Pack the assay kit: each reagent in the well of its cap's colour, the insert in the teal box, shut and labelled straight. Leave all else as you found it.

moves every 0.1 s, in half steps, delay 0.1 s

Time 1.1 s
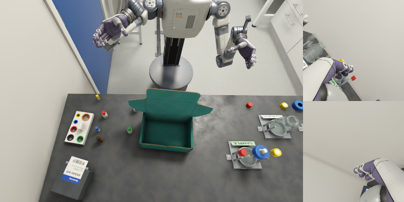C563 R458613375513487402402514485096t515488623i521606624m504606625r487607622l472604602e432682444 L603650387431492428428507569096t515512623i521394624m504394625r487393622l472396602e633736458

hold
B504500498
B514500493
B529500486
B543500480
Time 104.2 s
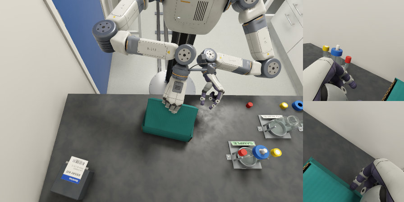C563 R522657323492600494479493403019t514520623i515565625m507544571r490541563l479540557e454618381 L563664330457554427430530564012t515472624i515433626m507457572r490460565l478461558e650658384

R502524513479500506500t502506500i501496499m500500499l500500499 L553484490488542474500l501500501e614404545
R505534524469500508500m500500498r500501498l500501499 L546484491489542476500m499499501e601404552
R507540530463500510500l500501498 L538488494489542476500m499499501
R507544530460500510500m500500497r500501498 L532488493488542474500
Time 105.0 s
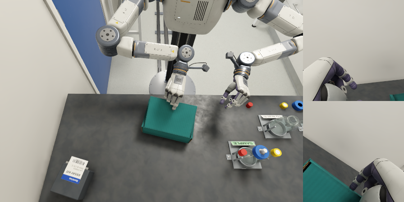C563 R524668331483587453481450415018t514522624i515565625m507544567r490542559l479540554e454628382 L578659328442563448490558581012t515472624i515434626m506457574r490460566l479461559e680627404

R499520506t500499500m500499503l500499502 L506498495488542474500
R500510500494502502500i500499500m500500503r500500503l500499502 L502500496491542474500
Rt500502500i500497500 L499500496489544476500
Rt501505500i501494499m500501500r500500499l501500500 L497502492489542476500
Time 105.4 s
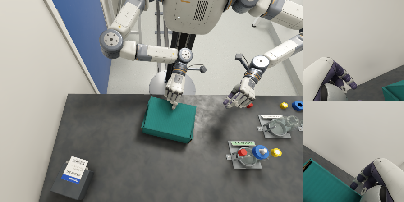C563 R524670332481582445482442420021t514520624i515567625m507543570r490541562l479540556e456630382 L580659328441570460524562574012t515472624i515434626m506457574r490460566l479461559e682622408

R498504497i501493499m500500497r500500497l500501498 L494506492489538476500
Ri501495499 L491506492492534479500
Rt500502500i500497499 L490506490490534480500
Rt500501500i500498500m499500500r499500500 L489508486489536478500
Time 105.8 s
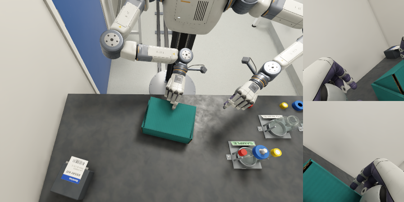C563 R524670332481582445482442420020t514520624i515566625m507544567r490541560l478540554e456630382 L579660327444577470551561560012t515472624i515434626m506457574r490460566l479461559e681617403

Ri500499500m499500502r500500502l501500501 L488510481489540476500e476468451
Rt501500500m500500503l501499502 L488514477491540474500
Ri500499500r500500502 L488518474490538473500
Rm500500502r500500502l500499502 L484518469488538474500
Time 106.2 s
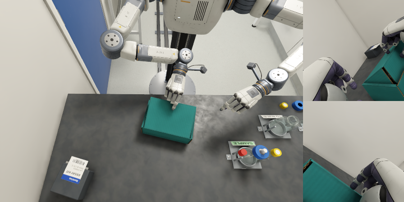C563 R524670332481582445482442420021t514520624i515567625m506543569r490541562l479540556e456630382 L577662324450584479575554539012t515472624i515434626m506457574r490460566l479461559e676612393

Rm500500502 L484518465488540474500
Rr500500502 L482520459490542473500
Rm500500502l500500501 L484522452490542473500
Rt501500500 L485526446488542474500
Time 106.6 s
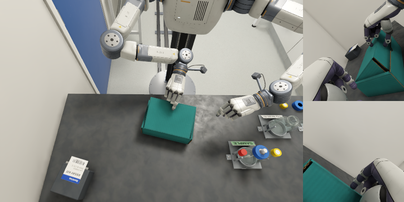C563 R524670332481582445482442420021t514519624i515568626m507543571r490541564l479539557e456630382 L574666317461591485591540511012t515472624i515434626m506457574r490460566l479461559e666610380

Ri500499499 L488528447489538476500
L488522454490532480500
L492516466494522485500
Rt501504500i501495500 L497508482497512492500
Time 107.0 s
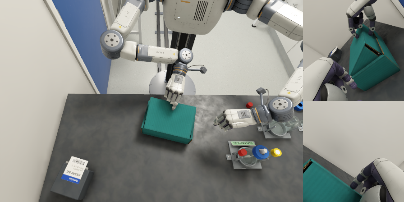C563 R524671332481582446482443420022t514519624i515568625m507543573r490541564l478539558e456630382 L572671307472595486596526486012t515472624i515434626m506457574r490460566l479461559e654610369

Rt500507499i501492498m500500498r500500498l501501498
Rm500500497r500500497 L500500500
Rt500507499i501492498m500500497l501501498
Ri501493499m500500497r500500497l500500498
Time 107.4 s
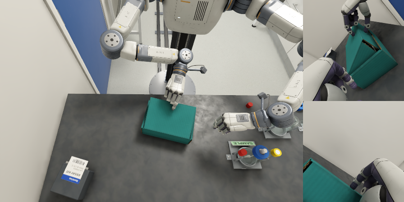C563 R524671332481582446482443420020t514520624i515567625m507543570r490541562l479540556e456630382 L572672306474596487596524482012t515472624i515434626m506457574r490460566l479461559e653610368

Rm500500497l500500498
Rt500505500i501495499
R499504496507500500500t500502500i500498500m500500501r500500501l501500500
R497506492513500498500t500499500i500501500l500500501
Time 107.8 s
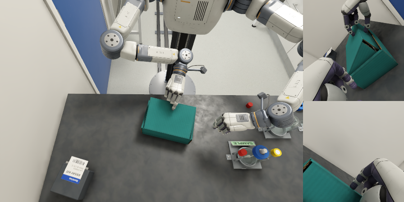C563 R524671332481582446482443420020t514520624i516567625m507543567r490541560l479540554e456630382 L572672306474596487596524482012t515472624i515434626m506457574r490460566l479461559e653610368

R496506491522502496500t500497500i500503500
R497508492530502493500t500496500i500504500l500500501e491488502
R500508497540500490500t500494500i500510500m500500502r500500502l500500502e491486502
R501508502546500488500t501496500i500510500m500500504l501499502e490488503
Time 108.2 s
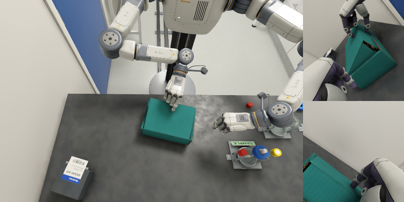C563 R524672331483590460479457412026t514516624i515572625m507543569r490541561l479540555e454628382 L572672306474596487596524483012t515472624i515434626m506457574r490460566l479461559e653610368

R502508506548500487500t501500500i500509500r500500502l500499503e492496503
R501512504546500488500m500500503r500500502l500500502e494496502
R501518504537500490500i500502500l500500502e498502501
R500520503524500495500r500500502e498504501
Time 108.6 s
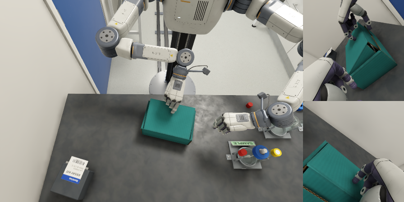C563 R524674333491599490477489403033t515515624i515582625m507543573r490541564l478539559e453627383 L572672306474596487596524483012t515472624i515434626m506457574r490460566l479461559e653610368

R500524503512500496500i500499500
R500524503i500497500
R501522502
R501518502i500495500
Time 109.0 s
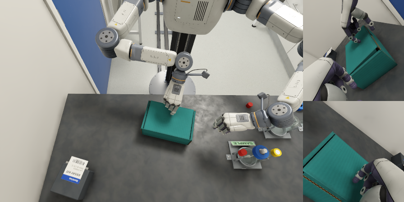C563 R524678334493600498477497403033t515515624i515583625m507543574r491541566l479539559e453629383 L572672306474596487596524483012t515472624i515434626m506457574r490460566l479461559e653610368

hold
Ri500494500
hold
Ri501495500
Ri501495500
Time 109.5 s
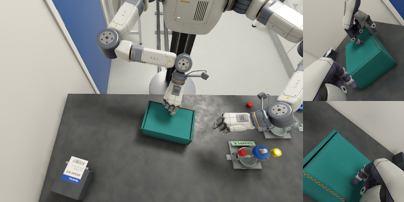C563 R524680334493600498477496403031t515515624i514579625m507543574r490541566l479539559e453630383 L572672306474596487596524483012t515472624i515434626m506457574r490460566l479461559e653610368

R500498500t500509500i501489500 L497500500t500509500i500491500
R500486500t500512500i500488500 L492500499t500511500i500489500
R496470498498500501500t500505500i500495500 L484500499
R485454494495502504500t501509498i501492498m500500499r500500499l500500499 L477500502
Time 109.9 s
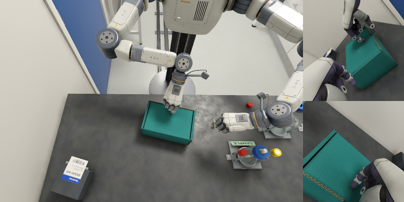C563 R524677334493600498477496403017t515524624i515569625m507543574r490541566l479539559e453629383 L571672306474596487596524482026t515482624i515424626m506456574r490460566l479461559e652610367

R465454486491504504500t500501500i500497500m499500501r500499501l501500500 L472500503
R438468474482506506500t500505499i500494499m499500500r500499500e462476519 L474500502
R415486464474508509500t501514496i502486496m500501498r499500498l500500498e452484529 L477500500
R402500456471510512500t500501500i500499500m500501500r499500500l500500501e446490535 L480500500
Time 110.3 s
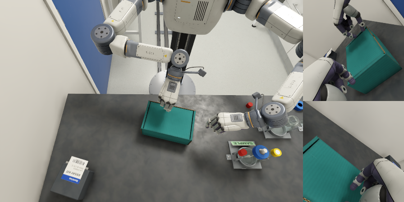C563 R513670329488598487474485405006t516531623i516561624m506543573r490540565l479539559e446625386 L566672306474596487596524482028t515483624i515423626m506456574r490460566l479461559e649610366

R398506451471510512500t500506499i500495499m500500499r500500499l500500499 L481500502
R396510448470510513500t499492503i498509503m500500502r500500502l500500501 L484500502
R396512445470512513500 L484500502
R396514445471510512500l500500501e467508532 L484500502
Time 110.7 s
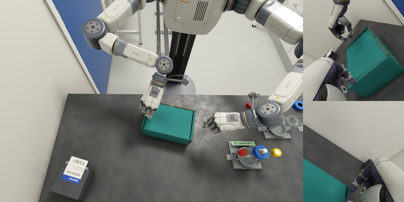C563 R493672317479593469469463412010t515529624i515564625m506544574r490540566l479539559e437626393 L562672306474596487596524483028t515483624i515423626m506456574r490460566l479461559e648610365

R399516446473510510500t500498500e473506528 L483500500
R403514448473510510500 L483500500
R406516448473510510500 L483500500
R403518448474508509500 L484500502
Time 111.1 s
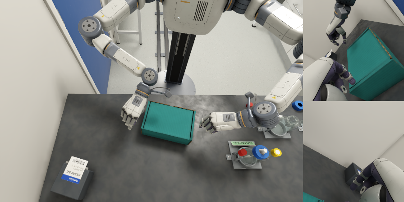C563 R473674305470584454467446423013t515527624i515566626m506544574r490540566l479539560e432628398 L559672306474596487596524483028t515483624i515423626m506456574r490460566l479461559e646610364

R398520447474508509500e490518517 L486500501
R392522446473508510500e497518510 L484500499
R396522448473508510500e504520502 L483500500
R396524448474510509500e512526496 L483500500
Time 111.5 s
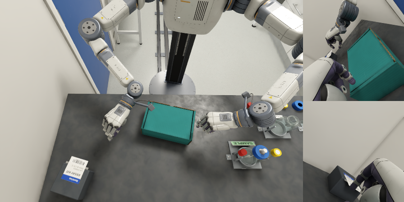C563 R452678294462572442467431436013t515527624i515566626m506544574r490540566l479539560e431632401 L556672306474596487596524483028t515483624i515423626m506456574r490460566l479461559e644609362

R397524450476510508500e518528491 L484500502500502500500
R398524451477508510500e525530486 L484500502
R407522460479506508500e528530484 L487500502
R429518468484506505500 L490500500
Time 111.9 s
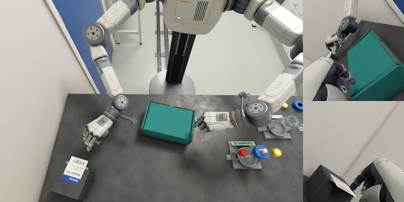C563 R431682284455560434468420449013t515527624i515566626m506544574r490540566l479539560e436637399 L552672307474596487595524482028t515483624i515423626m506456574r490460566l479461559e642609361

R456510481490504503500 L494500499
R483504490
hold
R502498499
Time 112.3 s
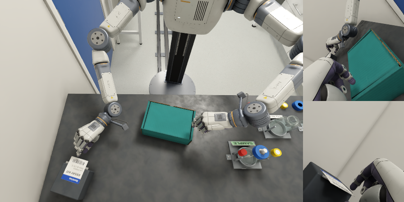C563 R426684281453556432468417453013t515527624i515566626m506544574r490540566l479539560e438640397 L552672306474596487595524482028t515483624i515423626m506456574r490460566l479461559e641609361

hold
hold
R497500490
R494500479
R493500470
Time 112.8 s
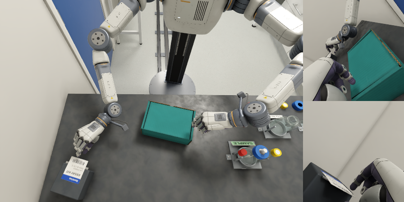C563 R425683279453556432468417454013t515527624i515566626m506544574r490540566l479539560e440640396 L552672307474596487595524482028t515483624i515423626m506456574r490460566l479461559e641609361

R492500469
R492500473
R494498479
L498500501
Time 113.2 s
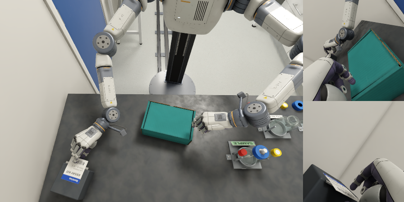C563 R424683273453557432468417453013t515527624i515566626m506544574r490540566l479539560e446641392 L552672306474596487595524482028t515483624i515423626m506456574r490460566l479461559e641609361

R498498497
hold
hold
Rt500505500i501494500
hold
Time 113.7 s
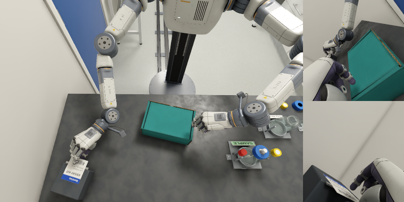C563 R423683273453556432468417454011t515528624i515565626m506544574r490540566l479539560e446641392 L551672307474596487595524482028t515483624i515423626m506456574r490460566l479461559e641609361

R500498500t500505500i501494500
Rt500504500i500494500
Rt500504500i500494500
Rt500504500i501494500
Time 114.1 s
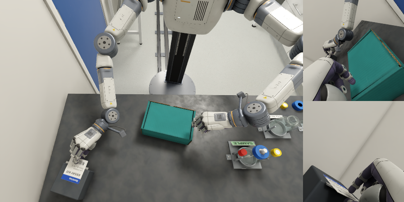C563 R423683273453556432468417453001t515534624i516557626m506544574r490540566l479539560e446641392 L551672307474596487595524482028t515483624i515423626m506456574r490460566l479461559e641609361

Rt500504500i501494499
Rt500504500
Rt500504500i500498500
R500500500t500502500
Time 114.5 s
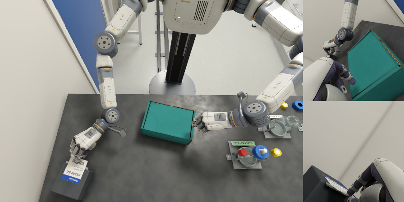C563 R423683273453556432468417454000t515538625i516553626m506544574r490540566l479539560e446641392 L552672307474596487595524482028t515483624i515423626m506456574r490460566l479461559e641609361

R501490504t501507497i502490496m500500499r500500499l500500499
R503478510t501514494i503482492m500500497r500500497l501500497
R506466518t502520491i504477489
R507460522i502480490m500500497r500500497l501501497e463472518
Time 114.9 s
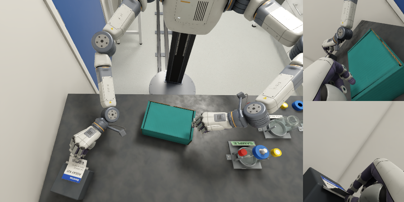C563 R424679275453556432468417453000t516541623i520550625m506544572r490540564l479539557e442639394 L551672306474596487595524482028t515483624i515423626m506456574r490460566l479461559e641609361

R506460521m500500497r500500497l501500498
R506462518i502481491m500500497r500500497l500500498
R512466519500500500500m500500497r500500497l500500498
R521464522
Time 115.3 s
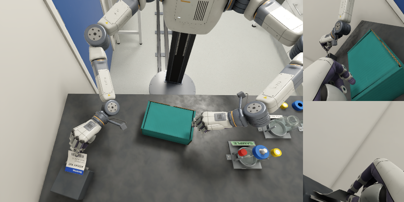C563 R425671279453556432468417454000t514541623i518550625m506544568r490540561l479540555e435634397 L551672306474596487595524482028t515483624i515423626m506456574r490460566l479461559e641609361

R550472530t504517493m500500497r500501497l500501498
R578480537501498502500e486490511
R597488540m500500497r500501498l500501498e494494505
R597490540e502498496
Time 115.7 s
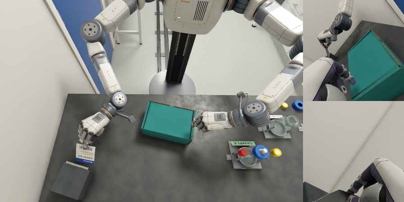C563 R439667286453556432469417453000t514541623i518550625m506544565r490541558l478541552e432632400 L552672307474596487595524482028t515483624i515423626m506456574r490460566l479461559e641609361

R600492540m500501498r500501499l500501499e510502490
R601492542503498500500
R603492540
R600492540503498500500t505518493r499501499
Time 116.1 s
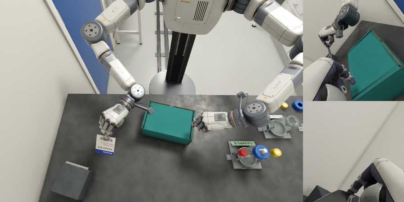C563 R458665295454557432470418452000t515541623i518550625m506545563r490542557l478542551e434633398 L552672307474596487595524482028t515483624i515423626m506456574r490460566l479461559e641609361

R599490538501498502500e528510477
R599492538e531504472
R600492540501498502500e537506470
R600490540503498500500e542510469
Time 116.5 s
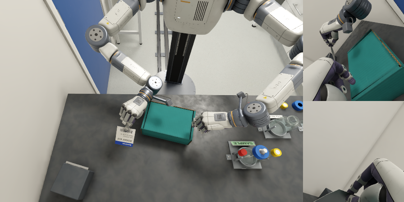C563 R478663303454557432471418451000t515541623i518550625m506545563r490542556l478542551e440634393 L551672307474596487595524482028t515483624i515423626m506456574r490460566l479461559e641609361

R597490540e547516470
R598492541e552512466
R600492540501498502500
R599490538
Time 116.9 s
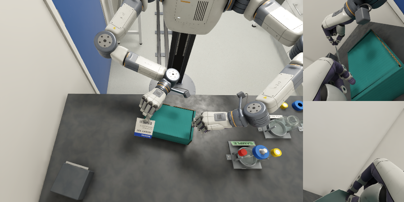C563 R498661312455558432472418450000t515541623i518550625m506545563r490542556l478542551e451637387 L551672307474596487595524482028t515483624i515423626m506456574r490460566l479461559e641609361

R597492540503498500500
R594490539503498500500
R578492531e559530486
R557494522t506518492r500501499e544548502
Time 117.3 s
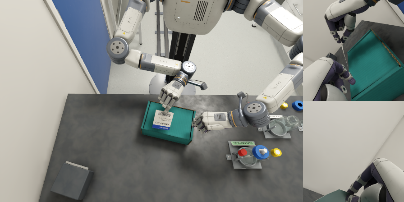C563 R516659320455558432473419448000t515541623i518550625m506545563r490542556l478542551e464641382 L552672307474596487595524482028t515483624i515423626m506456574r490460566l479461559e641609361

R527498512e524540509
R508500504
hold
hold
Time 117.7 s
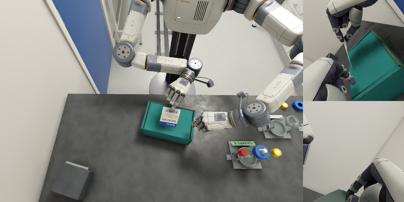C563 R520659322455558432473419448000t515541623i518550625m506545563r490543556l478542551e467646383 L551672307474596487595524482028t515483624i515423626m506456574r490460566l479461559e641609361

hold
Lt505498501i500497500m500500501
Lt529484498i501485499m500498517r500501505l500500501
Lt549462486i502456489m498473544r498491534l499500516
Lt547443468i508446479m497421544r494449553l492480540
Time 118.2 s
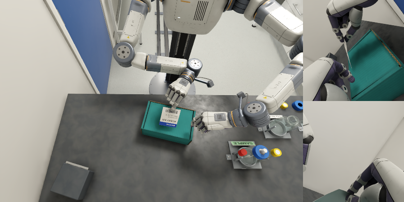C563 R520659321455558432473419448000t515541623i518550625m506545563r490543556l478542551e467646383 L551672307474596487595524482024t544468623i516404624m505453596r490461577l479462564e641609361

Lt520435456i509456477m499401514r493405531l482437537
Lt492447462i509475481m501419482r495412501l481423512
Lt483469477r499450482l487440486
Rt505517492i502482491 Lt488488492i502497497m501490490l496475484
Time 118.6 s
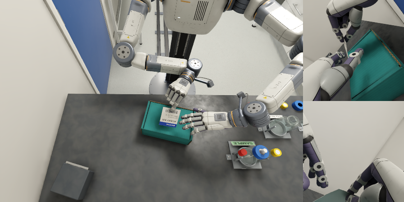C563 R520659321455558432473419448000t515541623i518550625m506545563r490543556l478542551e467646383 L552672307474596487595524482030t561399575i526358599m504349606r483364607l460387594e641609361

Rt507517492i503483491 Lt496503505i502508507m500523515r500507504l500494494
Rt507516492 Lt495512514i502515513m500580518r503554517l503521513
Ri503485492 Lt487519518i502526519m501606479r506594490l513565510
Ri504486493 Lt478519514m501580442r506585450l517579476
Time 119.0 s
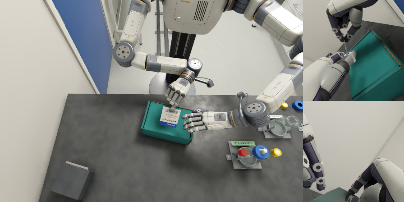C563 R520659321455558432473419448000t516540623i517549624m506545563r490543556l478542551e467646383 L552672307474596487595524482000t552408588i528373612m504429620r486419620l465408603e641609361

Rt506515492 Lt481513508r504544443l513555453
Lt490507502i500508504m500503474
Rt506514493i503487493 Lt497503500m500499493l503501486
Ri504488494 Lt499502500r500499494l501499495
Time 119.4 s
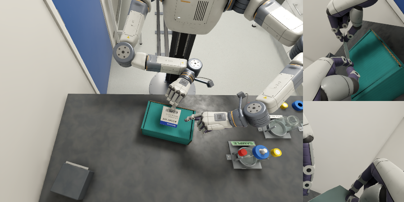C563 R520659321455558432473419448000t516540622i517549624m506545563r490543556l478542551e467646383 L552672307474596487595524482000t533420594i529389621m505460565r490463563l478463558e641609361

R500504500i502487494 L497500500
R500510500t504515494i501484492e500516507 L490502500t500501500r500499497l500500498
R501520502i495482490e502530513 L482504499l500500499
R500528503t504514495i497481490e506542521 L473506498
